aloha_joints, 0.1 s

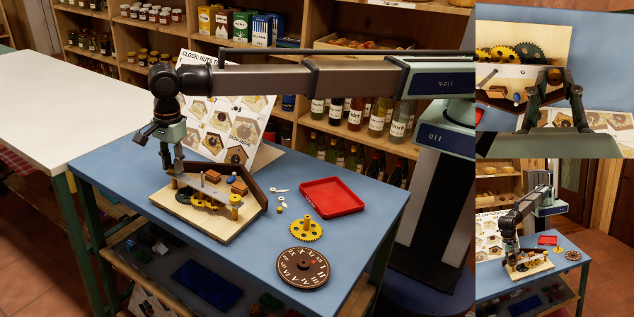R joints 38 94 223 223 0 -94 -44, 758 -562 92, 0 0 -100, 9 -100 0, 27. Torso joints 584. Base. Camera 1303 66 621, -67 -52 -53, -61 79 0
[0.671, 1.643, 0.223, 0.223, -0.002, -1.644, -0.766, 0.28, 0.584, 0.000, 0.000, 0.000]

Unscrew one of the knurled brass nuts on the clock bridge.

[0.671, 1.643, 0.224, 0.224, -0.002, -1.642, -1.443, 0.18, 0.584, 0.000, 0.000, 0.000]
